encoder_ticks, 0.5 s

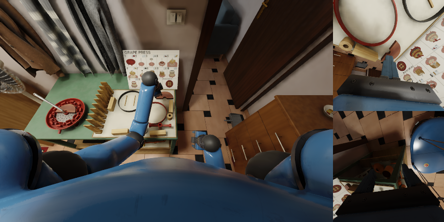R joints -10 -35 144 0 -89 -76, 286 -179 57, 34 6 -94, -94 7 -33, 74. L joints -18 21 108 0 -110 -48, 565 59 156, 32 -10 -94, 87 43 25, 0. Torso joints 612. Base. Head 0 61. Camera 96 0 760, 49 0 -87, 0 -100 0
1936,1646,3691,2051,1035,1178,74,1844,2292,3279,2047,797,1506,0,612,0,0,2048,2049,2739

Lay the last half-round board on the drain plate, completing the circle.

1936,1645,3691,2051,1035,1178,74,1862,2438,2929,2066,863,1310,40,612,0,0,2048,2048,2739
